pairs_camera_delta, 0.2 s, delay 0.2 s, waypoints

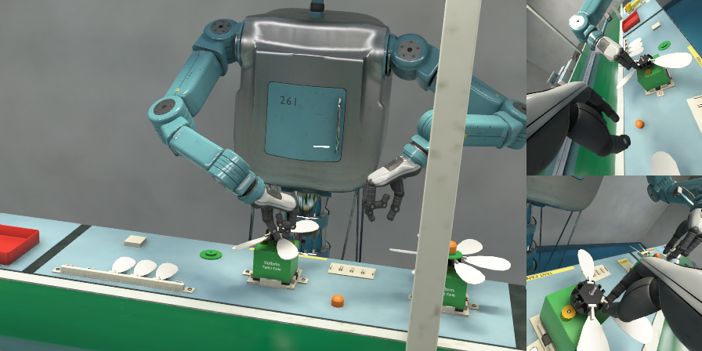R 40 133 1806, 6 86 51, 98 -14 12, 0, tips 15 39 124, 16 56 126, 6 45 65. L 257 86 1730, -5 95 30, 97 -3 25, 16, tips 15 -25 124, 16 -68 125, 7 -44 74. Base. Camera 810, 5 -95 -31

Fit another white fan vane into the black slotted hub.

R: position x=+0 y=-1 z=+0 grip=+8 thumb thumb_x=+0 thumb_y=-7 thumb_z=+0 index index_x=-1 index_y=+6 index_z=+0 middle middle_x=+0 middle_y=+0 middle_z=+2 | L: position x=+0 y=+0 z=+0 grip=-1 thumb thumb_x=+1 thumb_y=+1 thumb_z=+0 index index_x=+0 index_y=+0 index_z=+0 middle middle_x=+0 middle_y=+0 middle_z=+0 | base forward=+0 left=+0 turn_left=+0.0
